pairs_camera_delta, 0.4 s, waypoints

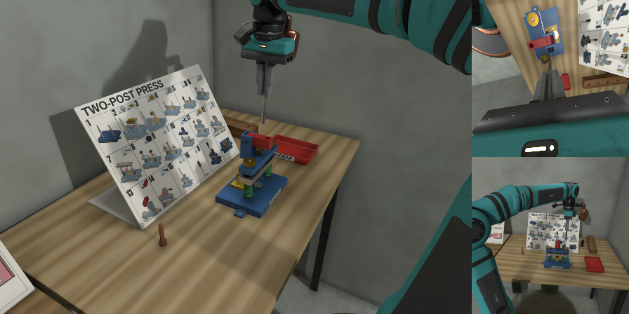R 69 -159 787, -1 86 51, -86 -27 44, 9. Camera 530, 1 -86 -51

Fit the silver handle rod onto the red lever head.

position x=+6 y=+34 z=-53 rotation rx=-0.1 ry=-1.2 rz=-0.8 grip=-9
